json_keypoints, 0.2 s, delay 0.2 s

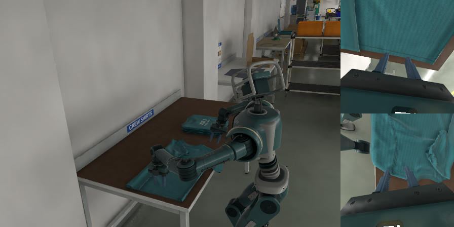R 344 -231 906, 25 24 -94, 90 30 32, 40. L 484 309 868, 0 0 -100, -100 0 0, 44. Base. Camera -223 1490 1829, 43 -82 -37, -89 -45 -5
{"right": {"points": [314.0, -260.0, 1018.6, 317.2, -240.1, 896.6, 370.8, -222.1, 915.6]}, "left": {"points": [483.8, 308.6, 988.1, 451.4, 309.0, 868.2, 515.6, 309.0, 868.0]}, "base": [0.0, 0.0, 0.000]}

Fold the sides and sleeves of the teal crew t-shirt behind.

{"right": {"points": [313.7, -260.0, 1018.7, 317.1, -240.1, 896.7, 370.6, -222.1, 915.7]}, "left": {"points": [483.6, 308.7, 988.2, 451.3, 309.1, 868.3, 515.6, 309.2, 868.2]}, "base": [-101.3, 0.0, -0.001]}
